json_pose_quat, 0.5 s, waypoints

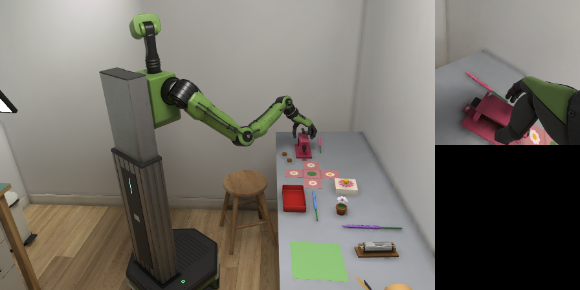R 628 -416 95, 7 6 -100, 61 -79 -1, 69, tips 15 5 124, 23 89 125, 6 89 125, -10 41 66. Base. Camera -821 -1331 872, 61 66 -43, 71 -70 -6
{"arm": {"position": [0.628, -0.416, 0.095], "rotation": [0.017, -0.946, -0.321, -0.043], "gripper": 0.069, "thumb": [0.015, 0.005, 0.124], "index": [0.023, 0.089, 0.125], "middle": [0.006, 0.089, 0.125], "ring": [-0.010, 0.041, 0.066]}, "base": [0.000, 0.000, 0.000]}

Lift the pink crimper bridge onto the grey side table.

{"arm": {"position": [0.628, -0.416, 0.089], "rotation": [0.015, -0.946, -0.321, -0.045], "gripper": 0.054, "thumb": [0.015, 0.016, 0.125], "index": [0.023, 0.078, 0.126], "middle": [0.006, 0.080, 0.125], "ring": [-0.010, 0.041, 0.065]}, "base": [0.000, 0.000, -0.001]}
